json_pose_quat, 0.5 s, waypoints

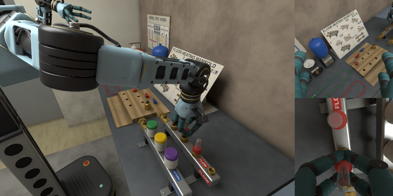R 381 -571 123, 0 0 -100, -89 46 0, 0, tips 19 -5 129, 19 4 131, -19 5 130, -19 -4 131. L 398 154 449, 54 -72 -44, -84 -49 -24, 112, tips 19 66 131, 19 -66 131, -19 -66 131, -19 66 131. Base. Camera 24 -773 514, 56 63 -54, 73 -68 -4
{"right": {"position": [0.381, -0.571, 0.123], "rotation": [0.001, -0.520, 0.854, -0.001], "gripper": 0.000, "thumb": [0.019, -0.005, 0.129], "index": [0.019, 0.004, 0.131], "middle": [-0.019, 0.005, 0.130], "ring": [-0.019, -0.004, 0.131]}, "left": {"position": [0.398, 0.154, 0.449], "rotation": [0.171, 0.702, -0.475, 0.503], "gripper": 0.112, "thumb": [0.019, 0.066, 0.131], "index": [0.019, -0.066, 0.131], "middle": [-0.019, -0.066, 0.131], "ring": [-0.019, 0.066, 0.131]}, "base": [0.000, 0.000, 0.000]}

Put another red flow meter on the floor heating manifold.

{"right": {"position": [0.382, -0.570, 0.110], "rotation": [0.000, -0.520, 0.854, 0.004], "thumb": [0.019, 0.016, 0.116], "index": [0.019, -0.030, 0.104], "middle": [-0.019, -0.027, 0.106], "ring": [-0.019, 0.031, 0.104]}, "left": {"position": [0.398, 0.155, 0.449]}}
